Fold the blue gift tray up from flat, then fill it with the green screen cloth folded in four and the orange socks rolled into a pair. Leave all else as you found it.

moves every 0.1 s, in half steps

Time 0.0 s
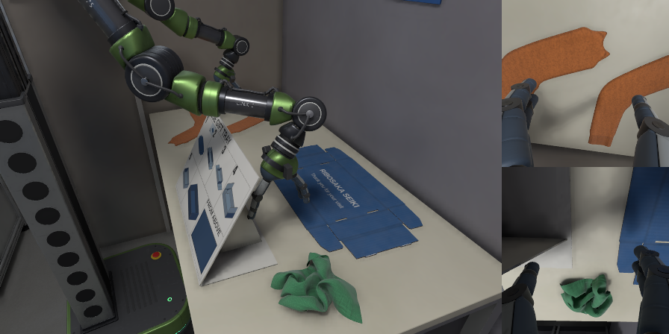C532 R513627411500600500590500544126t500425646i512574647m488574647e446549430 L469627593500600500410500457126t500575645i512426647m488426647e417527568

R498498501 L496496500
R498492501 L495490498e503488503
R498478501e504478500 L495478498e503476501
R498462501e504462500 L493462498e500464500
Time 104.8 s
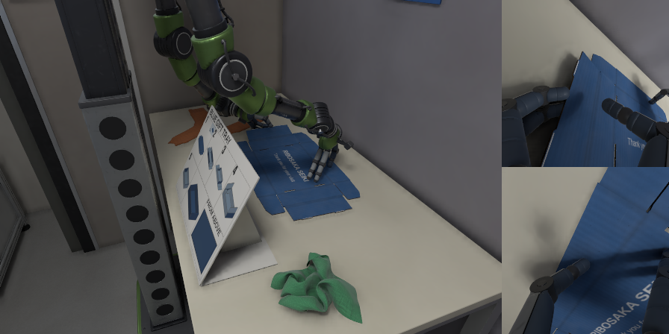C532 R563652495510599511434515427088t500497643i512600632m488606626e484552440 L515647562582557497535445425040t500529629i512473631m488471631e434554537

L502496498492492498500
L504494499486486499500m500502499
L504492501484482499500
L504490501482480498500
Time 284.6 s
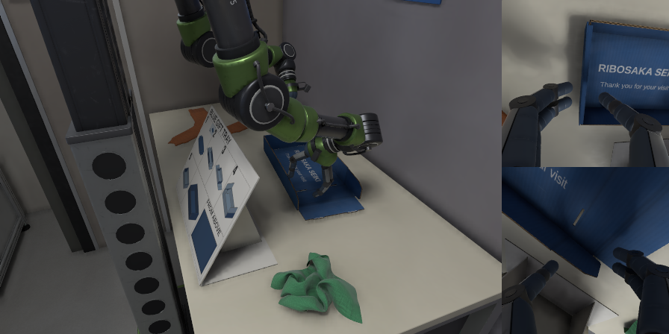C532 R535637447467594509577532445075t500453646i512546647m488545647e499552395 L531627536502600494522493403036t500527646i512474646m488474646e463552502

L485498542 B500484500
L486498540 B500484500
L484500538 B500485500
L487498534 B500486500
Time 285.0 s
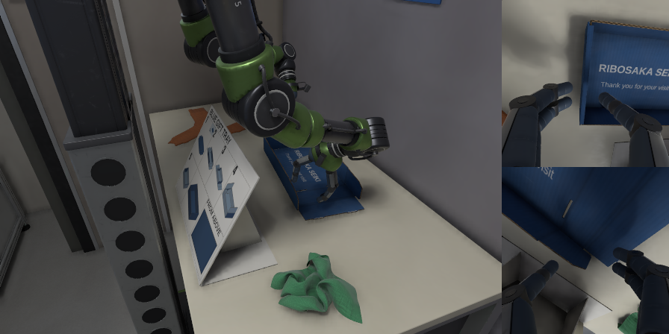C532 R537637441467594509577532445075t500453646i512546647m488545647e501552388 L531627536502600494522493403036t500527646i512474646m488474646e466551499

L487498534 B500487500
L487498532 B500487499
L488498530 B500488499
L488498528 B500488500
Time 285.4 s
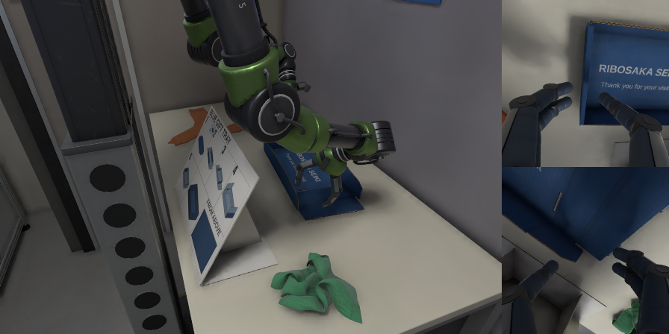C532 R539637436467594509577532445075t500453646i512546647m488545647e503552383 L531627536502600494522493403036t500527646i512474646m488474646e469551496

L490498527 B500489500
L491498525 B500490500
L491498523 B500491500
L492500521 B500492500
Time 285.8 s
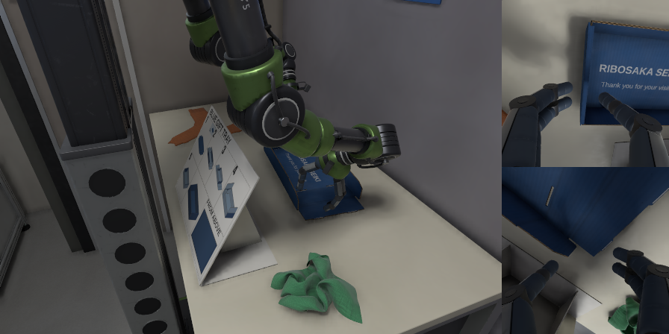C532 R540637432467594509577532445075t500453646i512546647m488545647e504552379 L531627537502600494522493403036t500527646i512474646m488474646e471550495

L492500519 B500493500
L495498515 B500494500
L493498513 B500495500
L494498509 B500496500
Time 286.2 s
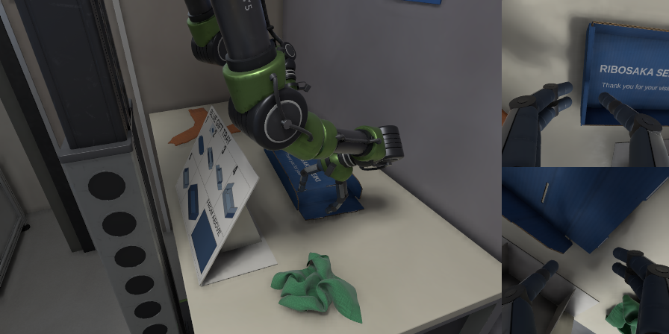C532 R540637430467594509577532445075t500453646i512546647m488545647e505552377 L531627537502600494522494403036t500527646i512474646m488474646e472549494

L494498507 B500497500
hold
L497498504 B500499500
hold
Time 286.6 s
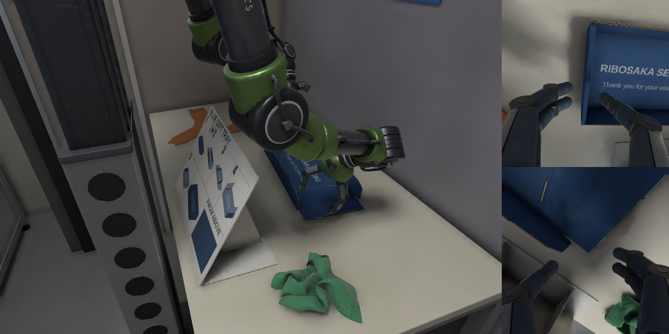C532 R541637429467594509577532445075t500453646i512546647m488545647e505552376 L531627537502600494522494403036t500527646i512474646m488474646e473549494

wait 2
Rt500499500i500501500m500502500
R498498498t500490500i500509500m500510500 L501498494500504500500
R496496497498502498500t500482500i500518500m500518500 L506498491502510498500
R494494499497502495500t500481500i500519500m500520500 L513498484504520499500
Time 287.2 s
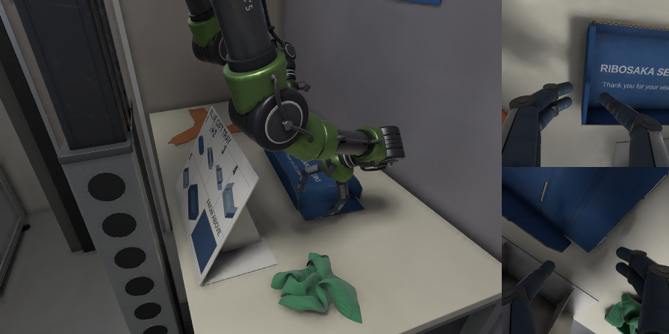C532 R541637429467594509577532445092t500445646i512554647m488554647e505552376 L531627537502600494521494402036t500527646i512474646m488474646e473549494

R492492498495504493500t500486499i500514499 L521498478505530497500
R492490500496504491500 L526498473507538495500
R492488500494504491500 L530498472507542495500
R492488500494506489500t500499500 L531498470507544495500
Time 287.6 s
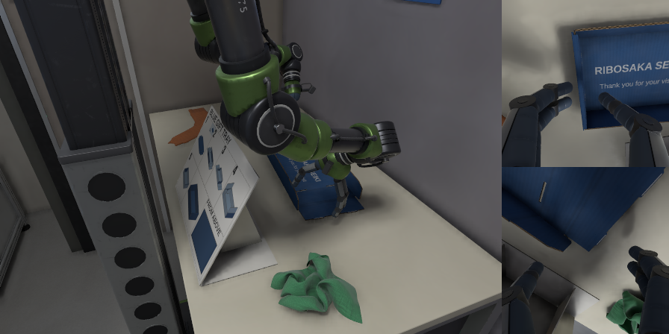C532 R540635429471596507577527442119t500431645i512567647m488567647e501553374 L535627534503600497503497400036t500527646i512474646m488474646e475549493

R492488500494506489500m500501500 L531498470507546495500
R492488500494506489500 L531500470507546495500
R490488498494504491500 L531500470507546495500
R492488498494504491500 L531500470507544495500
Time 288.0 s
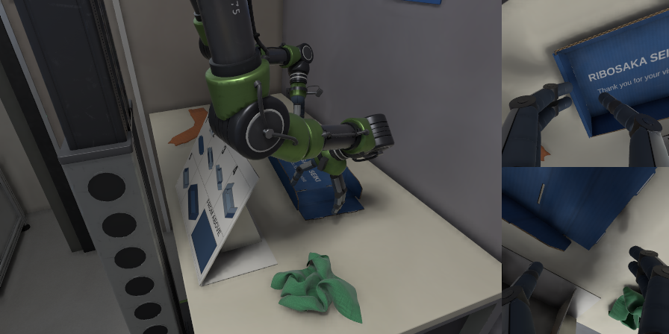C532 R539634429477597504577521439120t500431645i512567647m488568647e497553372 L540628530505600500478501402036t500527646i512474646m488474646e478548492

R490488498494504491500 L531498470507544495500
R490490500494506491500 L531498470509544496500
R492490500494506489500 L531498470509544496500
R492490500494506489500 L531498470507546495500
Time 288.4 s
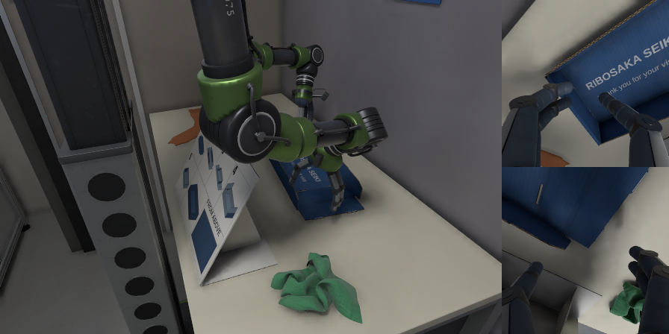C532 R538632429482598501576515436120t500431645i512567647m488568647e494554370 L545628525507600503456506410036t500527646i512474646m488474646e481548491

R492492500494504489500 L533498470507546495500
R492496500494504491500 L531500470507546495500
R492502500494504491500 L531500470507544495500
R492510500494504491500 L531500470507544495500
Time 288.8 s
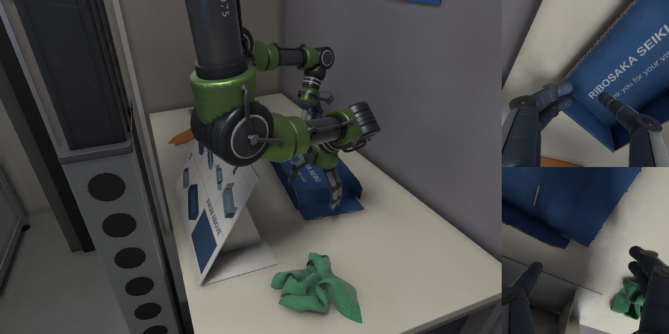C532 R537632430488599498575508434120t500431645i512567647m488568647e491554368 L550628521510599504436510424036t500527646i512474646m488474646e484547489

R494514501496504491500 L531498470507544495500
R494520501496504491500 L531498470507544495500
R493526503495504493500 L531498470507546495500
R495530503495502493500 L531500470509546496500
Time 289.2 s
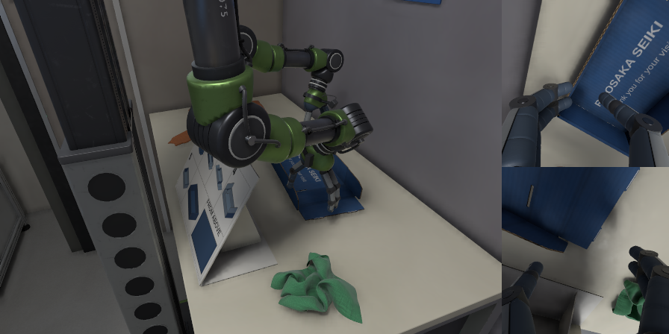C532 R536634430492600496574503433120t500431645i512567647m488568647e490554368 L556628516514599505420514442036t500527646i512474646m488474646e487546487

R496532501495502493500 L530502472509544496500
R496532501495502493500 L526518475507542495500
R495532503496504491500 L521538480505538495500
R495532503496504491500 L515566487503536495500
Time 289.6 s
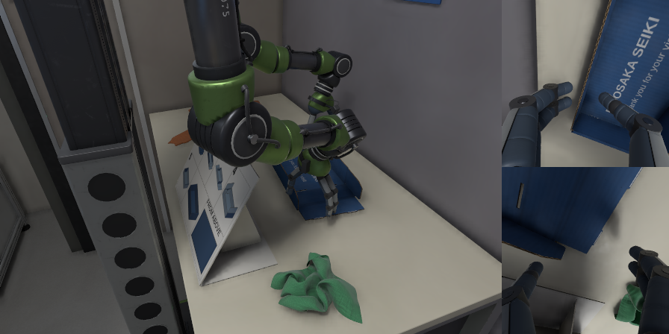C532 R536639430495600493573499432120t500431645i512567647m488568647e490554368 L560629513517598506410518460036t500527646i512474646m488474646e490545485

R495530503 L510584492503530495500
R496526501497502493500 L505580495501524496500
R498518502 L501562496500516498500
hold
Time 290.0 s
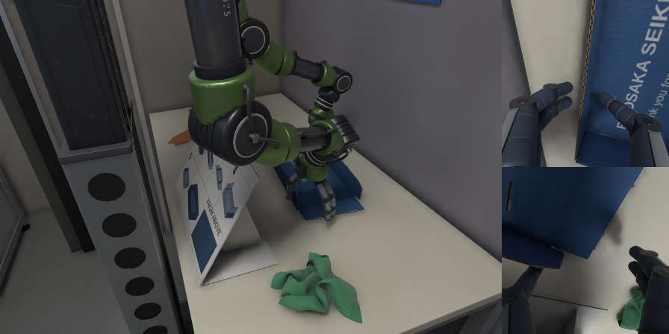C532 R535644431499600491572494431120t500431645i512567647m488568647e490554369 L562642511520598503405520476036t500527646i512474646m488474646e496542487

R498504500 L498514498
hold
hold
hold
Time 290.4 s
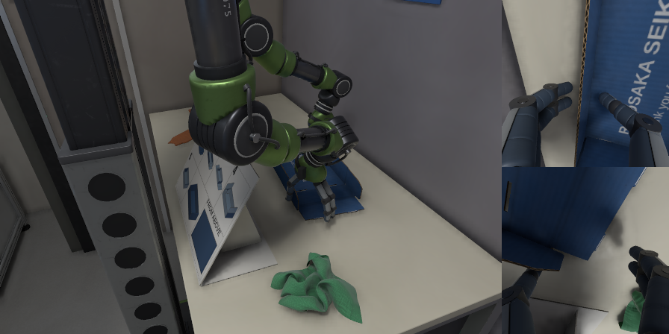C532 R535645431500600491572494431120t500431645i512567647m488568647e490554369 L562644511520598503405521478036t500527646i512474646m488474646e498541487

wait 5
L496498499
hold
hold
hold
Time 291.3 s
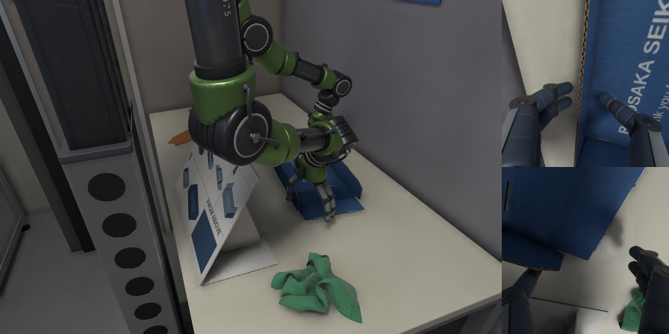C532 R535645431500600491572494431120t500431645i512567647m488568647e490554369 L562644511520598503405521478036t500527646i512474646m488474646e498541487

Lt500496500i500504500m500504500
Lt500495500m500505500
Lt500495500i500504500
Lt500495500i500504500m500505500
Lt500495500i500504500m500505500
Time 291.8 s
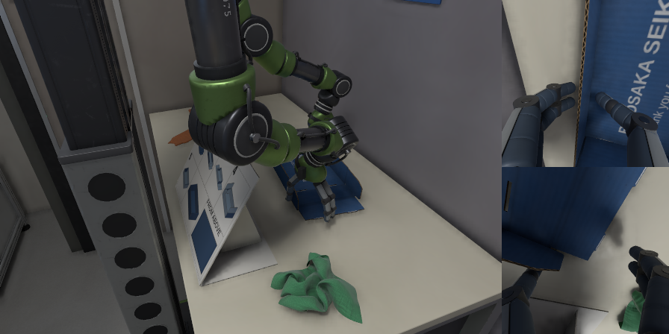C532 R535645431500600491572494431120t500431645i512567647m488568647e490554369 L562644511520598503405521478026t500522646i512479646m488479646e498541487

Lt500495500i500504500m500505500
Lt500495500i500504500m500505500
Lt500495500i500504500m500505500
Lt500495500i500504500m500505500
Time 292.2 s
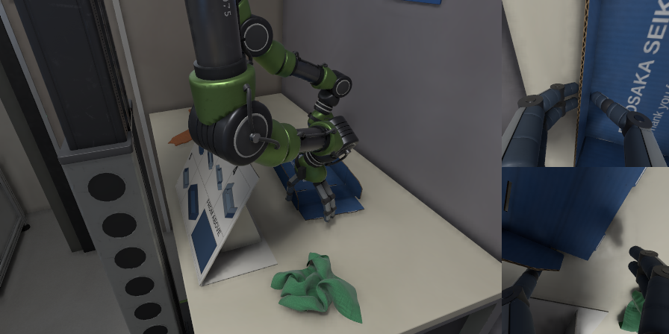C532 R535645431500600491572494431120t500431645i512567647m488568647e490554369 L562644511520598503405520478015t500516646i512483646m488485647e498541487

Lt500495500i500504500m500505500
Lt500495500i500504500m500505500
Lt500495500i500504500m500505500
Lt500495500i500505500m500505500
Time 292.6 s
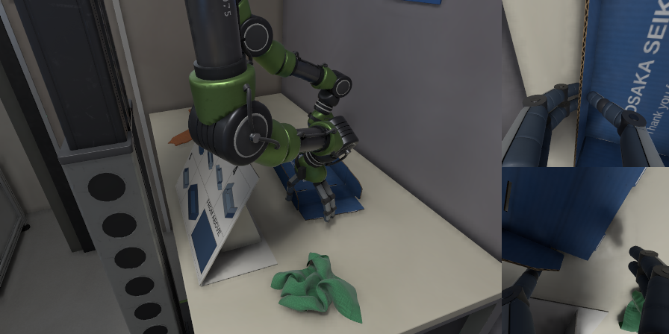C532 R535645431500600491572494431120t500431645i512567647m488568647e490554369 L562644511520598503405521478004t500510646i512488646m488490647e498541487

Lt500495500i500505500m500505500
Lt500500499i500505500m500500499
Lt500498499i500501500m500502499
Lt500492496i500504498m500507497
Lt500485493i500508495m500512495
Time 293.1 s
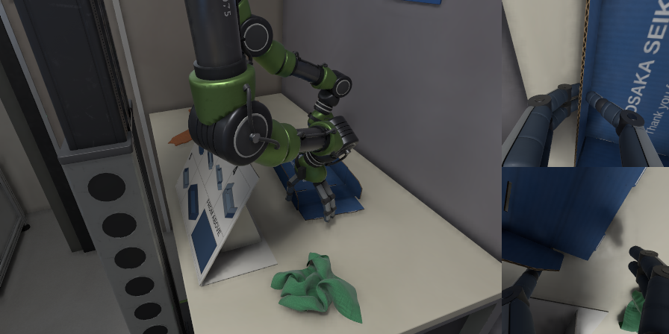C532 R535645431500600491572494431120t500431645i512567647m488568647e490554369 L562644511520598503405520478001t500509646i512491647m488491647e498541487

Lt500481491i500512494m500515494
Lt500483491
Lt500484492i500512495
Lm500515493
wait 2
L498500500
L498504500
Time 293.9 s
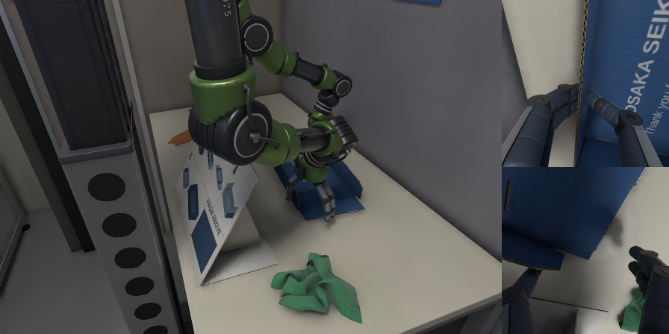C532 R535645431500600491572494431120t500431645i512567647m488568647e490554369 L562645511520598503405520478000t500506645i512491646m488492647e498541487

L498508500
L498510498
L498512498
L498510498
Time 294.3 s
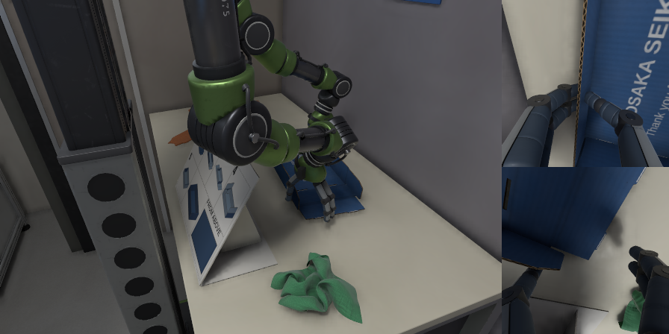C532 R535645431500600491572494431120t500431645i512567647m488568647e490554369 L562645511520598503405521478000t500506645i512491646m488492647e499540488

hold
hold
Lt500486493i500513494m500516493
hold
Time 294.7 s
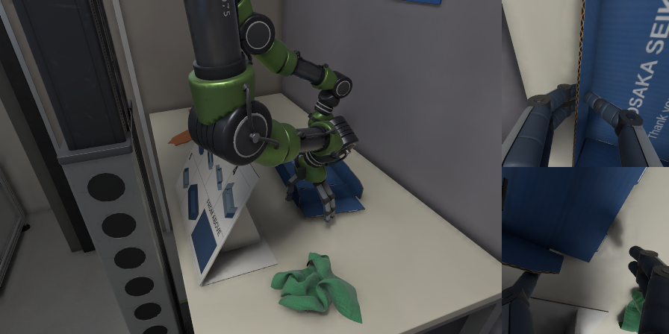C532 R535645431500600491572494431120t500431645i512567647m488568647e491554369 L562645511520598503405521478000t500506644i512491646m488492647e500540488

hold
hold
R504500501
R510500502
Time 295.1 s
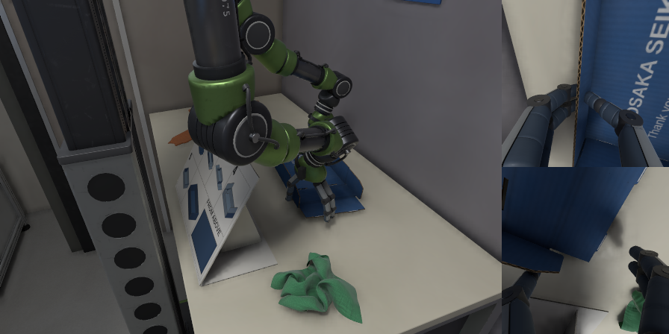C532 R536645431500600491572494431120t500431645i512567647m488568647e491554369 L562645511520598503405521478000t500506644i512491646m488492647e500540488

R522498504500502500500
R532498505500504498500
R539498508500506498500
R542496513500508498500
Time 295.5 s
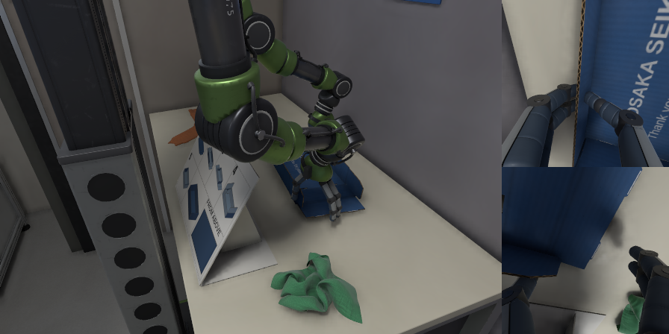C532 R540645432500600491570494429120t500431645i512567647m488568647e493554371 L562645511521598503405521478000t500506644i512491646m488492647e500540488

R541496519500508498500
R538496524498510498500
R537496530499510496500
R531496535499510496500
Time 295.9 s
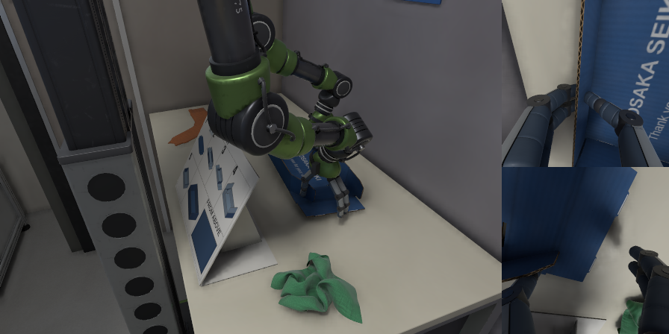C532 R546644436501600491567492426120t500431645i512567647m488568647e497553375 L562645511521598503405521478000t500506644i512491646m488492647e500540488

R527496538501508496500
R520498541500508498500 Lt500487494i500514493
R513498544500508498500
R507498546500508498500
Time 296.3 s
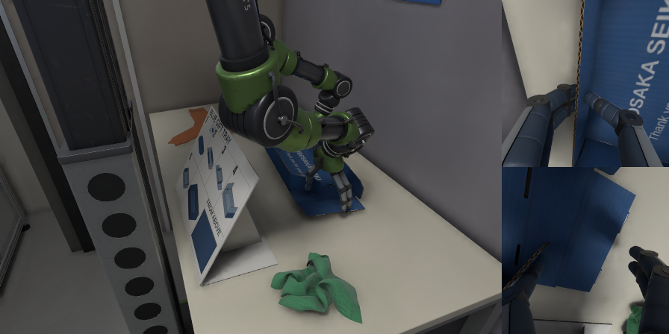C532 R550644442502600491563491423120t500431646i512567647m488568647e502552379 L562645511521598503405521478000t500506644i512491646m488492647e500540488

R500498547500510498500
R492498547500510498500
R486498546500510498500
R481498543503508496500
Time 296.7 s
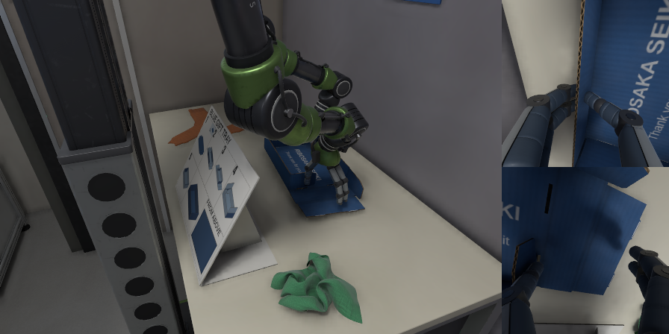C532 R549644449503599490559491420119t500431646i512567647m488568647e504551383 L562645511520598503405521478000t500506644i512491646m488492647e499540488

R477498540503508496500
R474498537503508496500
R468498534500508498500
R465500531500508498500t500499500 Lt500488495m500517492
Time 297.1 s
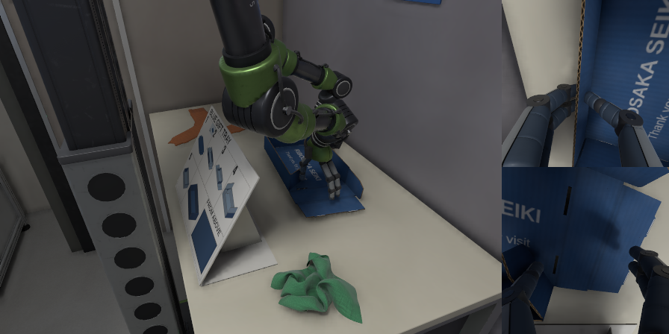C532 R546644454504600491556490418119t500431646i512567647m488568647e503551385 L562645511520598503405521478000t500506644i512491646m488492647e499540488

R462500527500508498500
R461500522
R466500515500506498500t500499499
R473500511
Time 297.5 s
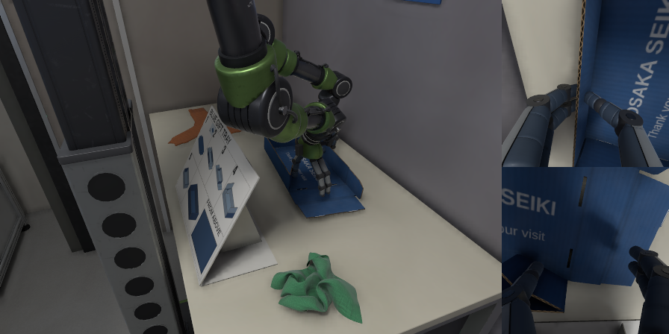C532 R539644459505599491553490416119t500431646i512567647m488568647e501551385 L562645511521598503405521478000t500506644i512491646m488492647e499540488

Rt500499499
hold
Rt500499500
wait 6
R505494497
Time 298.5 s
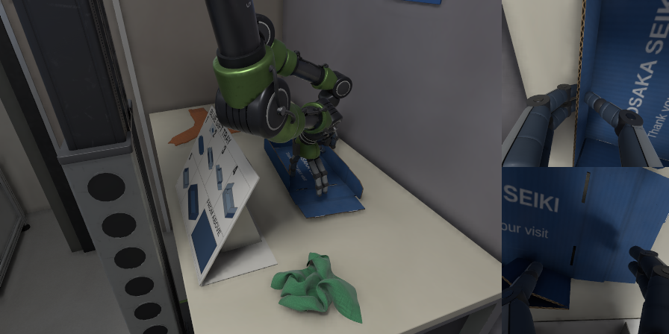C532 R538644459505599491552490415120t500430645i512567647m488568647e500551384 L562645511520598503405521478000t500506644i512491646m488492647e499540488

R512486490500502500500
R524468481500504500500
R535454470500508500500
R539440459500510498500t500501501
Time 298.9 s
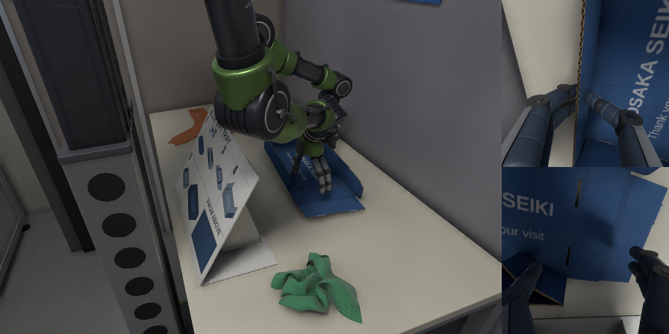C532 R540641458505599491551490415120t500430645i512567647m488568647e499552382 L562645511521598503405521478000t500506644i512491646m488492647e499540488

R540436453500512498500
R549446453501514496500
R560460459501514496500
R576478467501514496500t500500499
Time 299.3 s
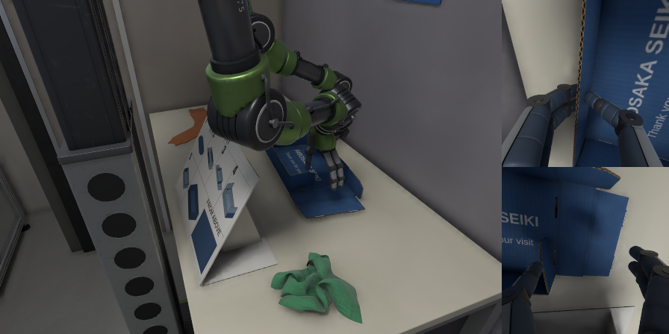C532 R548631450505599491544490411120t500431646i512567647m488568647e497553377 L562645511521598503405521478000t500506644i512491646m488492647e499540488

R588488471500514498500
R593496474500514498500
R597498475500514498500
R597500475501514496500 Lt500488495m500518491
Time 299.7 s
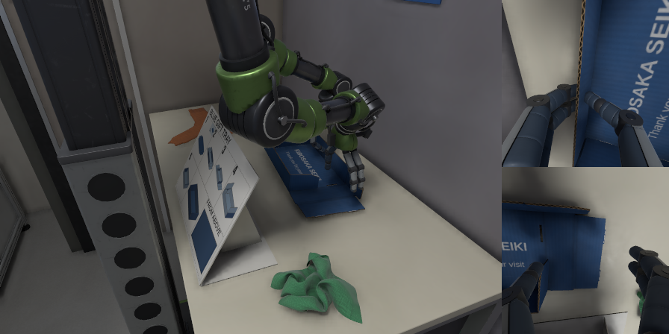C532 R560630446505599491538490408119t500431645i512567647m488568647e503552379 L562645511521598503405521478000t500506644i512491646m488492647e499540488

R597500475501514496500
R595500477501514496500
R590504478501514496500
R577518481
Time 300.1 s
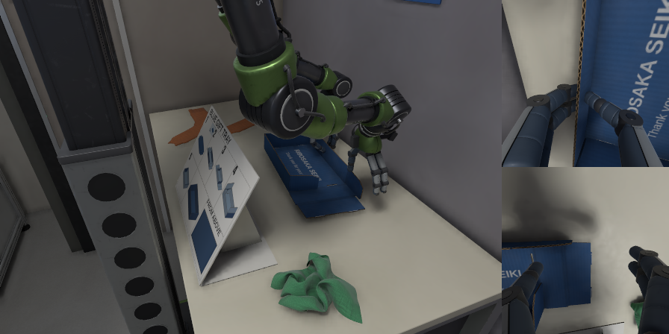C532 R577630442506599491530490405120t500431645i512567647m488568647e511549382 L562645511520598503405521478000t500506644i512491646m488492647e499540488

R560538486500508498500
R537560491
R519572496
R507566497
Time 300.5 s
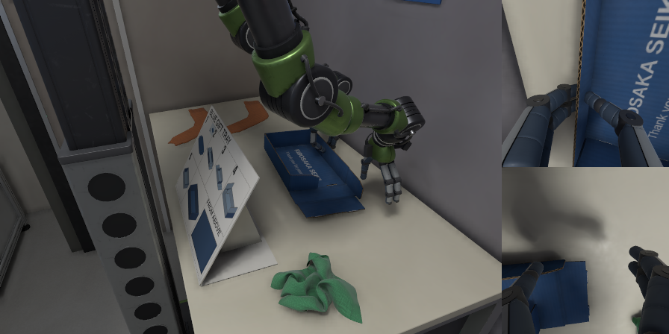C532 R585637441507599491527490404120t500431645i512567647m488568647e519546386 L562645511520598503405521478000t500506644i512491646m488492647e499540488

R502550498
R500530500
hold
hold
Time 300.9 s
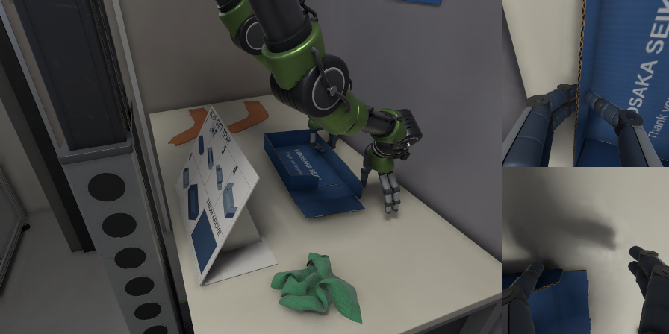C532 R586644440507599491527490404120t500431645i512567647m488568647e523543389 L562645511520598503405521478000t500506644i512491646m488492647e499540488

hold
hold
R494498499
R487498495
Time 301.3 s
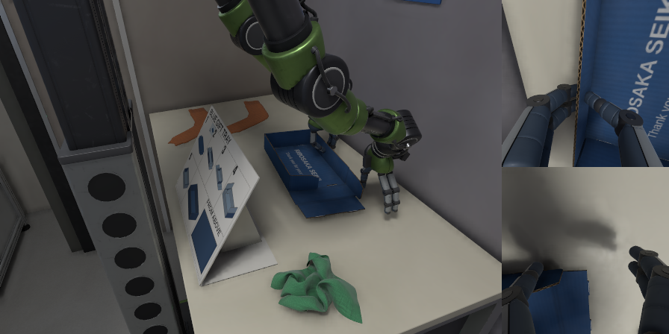C532 R585645441507599491527490404120t500431645i512567647m488568647e523543389 L562645511520598503405521478000t500506644i512491646m488492647e499540488

R475496493500502500500
R464494488 Lt500489496i500515493
R457492489
R451494490500504500500
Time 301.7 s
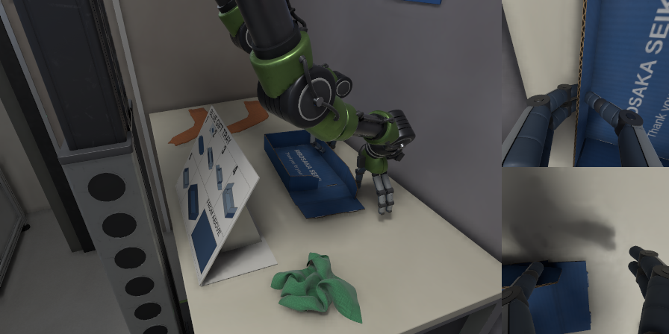C532 R580644439507599491526490404120t500431645i512567647m488568647e518547385 L562645511520598503405521478000t500506645i512492646m488492646e499540488

R450494494500504500500
R449496500500504500500
R450496506500504500500
R451496510500504500500t500499501
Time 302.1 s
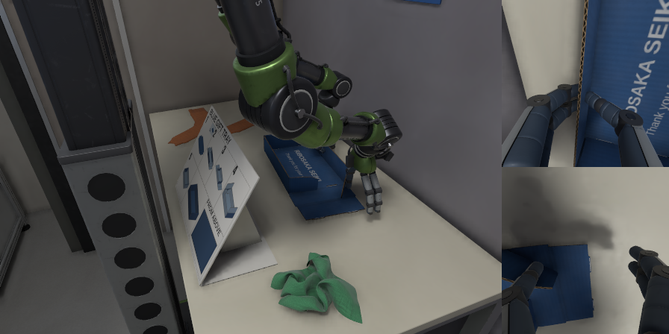C532 R572643439507599491523490403119t500431645i512567647m488568647e510550382 L562645511520598503405521478000t500506645i512492645m488492646e499540488

R450496516500504500500
R453496521500504500500
R455496527500504500500
R461496533500504500500
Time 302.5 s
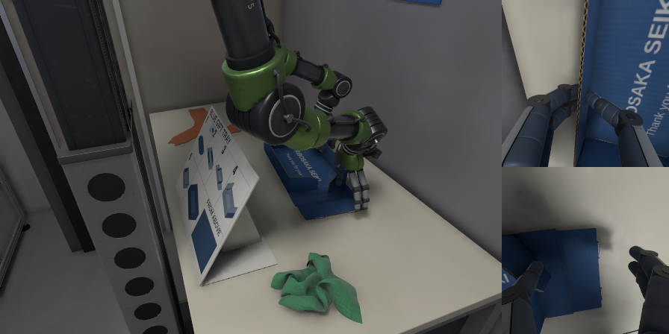C532 R566643442507599491521489403120t500431646i512567647m488568647e505551380 L562645511520598503405521478000t500506645i512492645m488492646e499540488

R464498537500504500500t500500499
R469498543502506500500
R474498546
R480498549502504500500
